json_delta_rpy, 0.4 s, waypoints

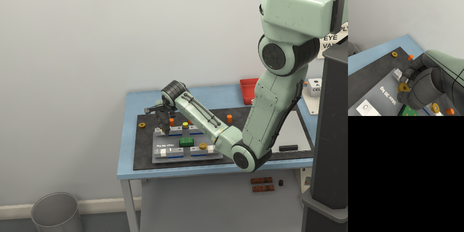R 642 -55 113, 1 0 -100, 87 -50 1, 19, tips 20 36 148, 31 74 149, 8 73 150, -14 52 67. Base. Camera -502 911 1222, 61 -54 -58, -70 -71 -8

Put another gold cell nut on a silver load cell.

{"arm": {"position": {"x": -57.8, "y": 39.4, "z": -7.7}, "rotation": {"roll": 0.3, "pitch": 0.7, "yaw": 1.5}, "grip": 0.04, "thumb": {"thumb_x": 1.0, "thumb_y": 22.2, "thumb_z": -7.1}, "index": {"index_x": -2.0, "index_y": -10.0, "index_z": -3.1}, "middle": {"middle_x": -0.2, "middle_y": -11.1, "middle_z": -4.5}, "ring": {"ring_x": 0.0, "ring_y": 0.3, "ring_z": -0.2}}, "base": {"forward": -0.1, "left": 0.0, "turn_left": -0.1}}
